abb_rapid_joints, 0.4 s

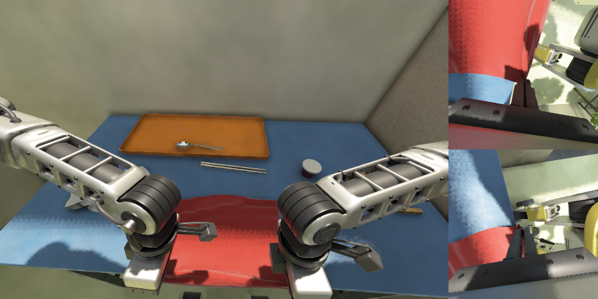R joints 78 35 -104 142 83 -88 18, 173 -128 55, -24 -13 -96, -97 1 24, 7. L joints 85 35 -110 142 -95 82 15, 176 135 55, -24 14 -96, -97 1 24, 2. Torso joints 392. Base. Camera 121 4 467, 70 3 -71, 4 -100 0
T_ROB_R: MoveAbsJ [77.5,35.2,-103.6,141.8,83.0,-88.3,17.6], vmax, fine, tool0;
T_ROB_R: g_MoveTo 7.0;
T_ROB_L: MoveAbsJ [85.2,34.9,-110.4,141.9,-95.1,82.5,15.4], vmax, fine, tool0;
T_ROB_L: g_MoveTo 2.1;
Set_torso [391.5];
Set_base [0.0,0.0,0.0];

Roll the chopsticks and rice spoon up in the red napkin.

T_ROB_R: MoveAbsJ [74.7,34.5,-108.5,139.4,76.9,-85.6,17.0], vmax, fine, tool0;
T_ROB_R: g_MoveTo 0.0;
T_ROB_L: MoveAbsJ [81.0,33.9,-114.2,139.7,-101.5,80.9,15.6], vmax, fine, tool0;
T_ROB_L: g_MoveTo 0.0;
Set_base [-0.1,0.0,0.0];
